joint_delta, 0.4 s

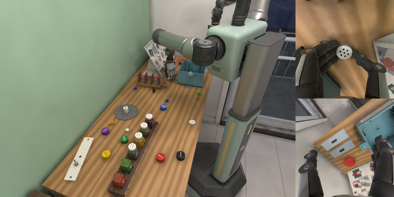R joints -19 128 23 131 -64 26 61, 400 -336 269, 1 0 -100, 0 100 0, 126, tips 0 -75 145, 23 74 147, 0 74 147, -23 74 147. L joints 91 0 -120 72 -62 10 -16, 551 -11 18, -1 0 -100, 100 0 -1, 35, tips 0 26 145, 23 -24 146, 0 -26 147, -23 -23 146. Torso joints 788. Base. Camera -445 984 859, 64 -48 -60, -63 -77 -5

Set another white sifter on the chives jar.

R500500501501500500501500 L559542534564459521510485t500497499i500501500m500505499r500502499
